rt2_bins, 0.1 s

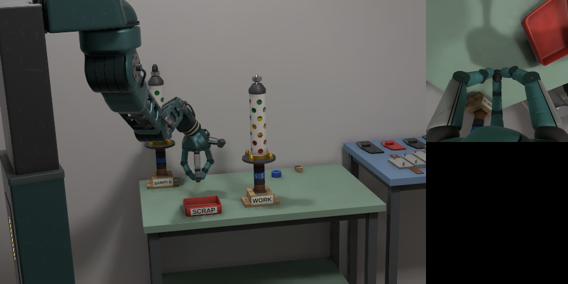R 441 471 68, 0 0 -100, -98 -18 0, 14, tips 0 -15 151, 14 8 151, -12 7 151. Base. Camera -251 -1392 721, 36 90 -26, 92 -38 -4

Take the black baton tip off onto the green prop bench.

0 128 128 123 128 128 128 255 128 128 128 128 128 128 128 128 128 128 128 128
